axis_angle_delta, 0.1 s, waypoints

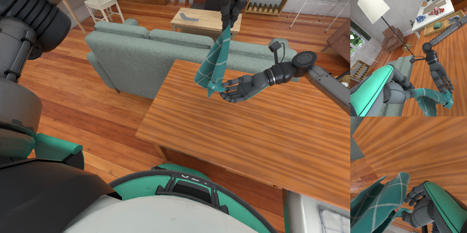R 472 -68 933, -37 93 0, 17 7 -98, 19, tips 15 30 124, 21 64 125, 4 64 125, -13 62 122, -27 65 109. L 522 -19 1122, 0 -8 -100, -50 86 -7, 0, tips 14 -40 125, 21 -51 126, 4 -51 126, -13 -47 121, -27 -49 110. Base. Head 15 54. Camera 122 19 1277, 46 15 -87, 26 -97 -3

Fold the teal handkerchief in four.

right position: -0.1 0.3 0.1; rotation: -0.18 -0.98 -0.06 0.4; gripper: 1.2; thumb: 0.0 0.4 0.0; index: 0.0 -0.4 0.0; middle: 0.0 -0.5 0.0; ring: 0.0 -0.6 0.0; little: 0.0 -0.5 0.0
left position: 0.0 0.1 0.0; rotation: -0.23 -0.21 0.95 0.8; thumb: 0.3 -2.3 -0.9; index: -0.2 1.2 -0.4; middle: 0.0 0.5 -0.2; ring: 0.0 0.0 0.0; little: 0.0 0.0 0.0
base: 0.0 0.0 -0.1
head: -0.8 0.1
